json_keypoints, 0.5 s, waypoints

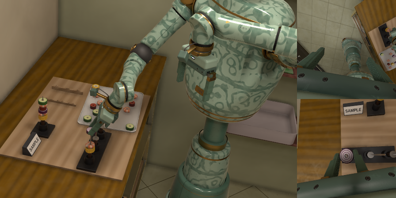R 518 -161 190, 41 -30 -86, -59 -81 0, 34. L 409 211 560, 0 0 -100, 0 -100 0, 110. Base. Camera 1271 1033 1254, -54 -64 -54, -80 58 12
{"right": {"points": [469.4, -125.4, 294.1, 534.3, -139.0, 190.5, 502.3, -182.7, 190.3]}, "left": {"points": [408.5, 211.0, 680.4, 408.6, 146.0, 560.4, 408.6, 276.0, 560.4]}, "base": [0.0, 0.0, 0.000]}

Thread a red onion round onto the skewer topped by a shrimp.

{"right": {"points": [470.0, -126.7, 233.3, 532.3, -141.9, 129.0, 503.4, -181.3, 128.9]}, "left": {"points": [409.8, 210.8, 680.0, 409.8, 145.8, 560.0, 409.7, 275.8, 560.1]}, "base": [0.1, -0.1, 0.000]}
